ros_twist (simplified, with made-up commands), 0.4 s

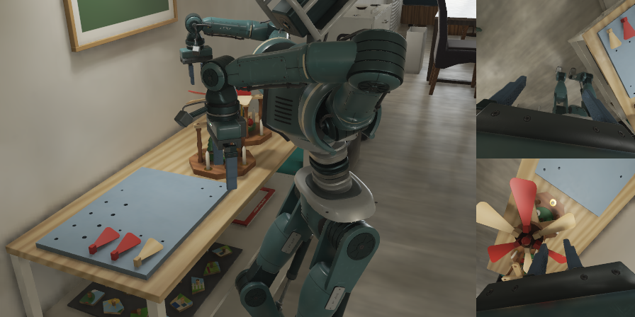R 232 -584 1120, -2 -3 -100, 100 8 -2, 31. L 326 253 1160, 0 0 -100, 0 -100 0, 110. Base. Camera 518 1140 1613, -22 -88 -42, -97 25 -3

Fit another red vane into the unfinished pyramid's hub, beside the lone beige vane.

right_twist: {linear: {x: 0.000, y: 0.000, z: 0.000}, angular: {x: 0.00, y: 0.00, z: 0.00}}
right_gripper: {position: 0.031}
left_twist: {linear: {x: 0.000, y: 0.000, z: 0.000}, angular: {x: 0.00, y: 0.00, z: 0.00}}
left_gripper: {position: 0.110}
cmd_vel: {linear: {x: 0.118, y: 0.130}, angular: {z: 0.132}}
